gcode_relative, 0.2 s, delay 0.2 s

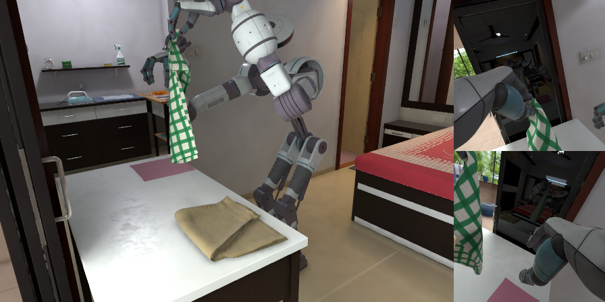R 763 -26 1273, 21 34 -92, 94 17 28, 60, tips 21 18 153, 30 98 155, 6 98 154. L 772 208 1461, 44 -37 -82, -88 0 -48, 0, tips 20 -49 154, 30 -65 156, 8 -61 155. Base. Camera 1290 1363 1394, -51 -81 -30, -84 54 -3

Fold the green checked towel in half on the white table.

T1 G91 G1 X-0.4 Y-9.0 Z0.4 A0.3 B0.5 C0.1 S60.2
T2 G91 G1 X0.2 Y-0.4 Z3.8 A0.4 B0.0 C0.2 S0.0
